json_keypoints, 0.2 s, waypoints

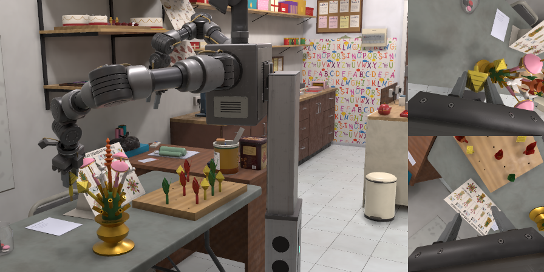R 536 -343 499, 29 -16 -94, -72 62 -32, 68. L 551 366 330, 24 -39 -89, -18 -92 36, 37. Base. Camera -302 1735 769, 27 -94 -19, -96 -27 -2
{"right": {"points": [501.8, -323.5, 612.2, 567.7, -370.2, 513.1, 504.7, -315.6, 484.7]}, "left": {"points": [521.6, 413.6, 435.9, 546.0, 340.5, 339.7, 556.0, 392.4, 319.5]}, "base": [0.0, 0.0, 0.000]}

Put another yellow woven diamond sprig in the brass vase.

{"right": {"points": [500.9, -323.0, 612.7, 566.9, -369.7, 513.7, 503.9, -315.1, 485.2]}, "left": {"points": [474.4, 399.0, 437.0, 502.0, 331.8, 340.9, 507.7, 349.1, 332.6]}}
